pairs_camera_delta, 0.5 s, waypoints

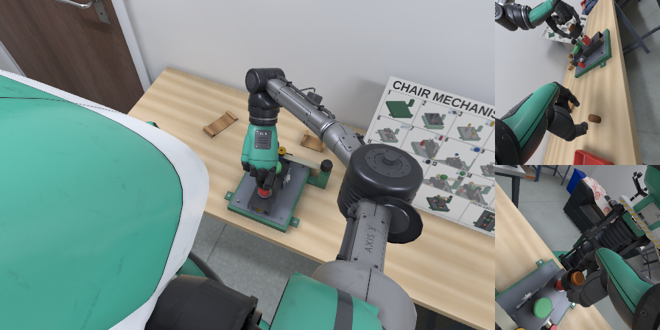R 44 24 809, 0 54 84, -7 84 -54, 29, tips 14 16 124, 15 74 125, 6 45 63, -10 43 56, -22 42 51. L -229 -28 915, 15 25 96, -98 16 11, 23, tips 15 -20 124, 15 -73 125, 6 -43 74, -10 -40 66, -22 -39 60. Base. Camera 1664, -1 -54 -84

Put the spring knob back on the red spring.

R: position x=+0 y=+6 z=+10 grip=-15 thumb thumb_x=+1 thumb_y=+18 thumb_z=-3 index index_x=+2 index_y=-17 index_z=-4 middle middle_x=+0 middle_y=+0 middle_z=+0 ring ring_x=+0 ring_y=+0 ring_z=+0 little little_x=+1 little_y=-1 little_z=+1 | L: position x=+0 y=+0 z=+0 grip=+1 thumb thumb_x=+0 thumb_y=+0 thumb_z=+0 index index_x=+0 index_y=+0 index_z=+0 middle middle_x=+0 middle_y=+0 middle_z=+0 ring ring_x=+0 ring_y=+0 ring_z=+0 little little_x=+0 little_y=+0 little_z=+0 | base forward=+0 left=+0 turn_left=+0.0
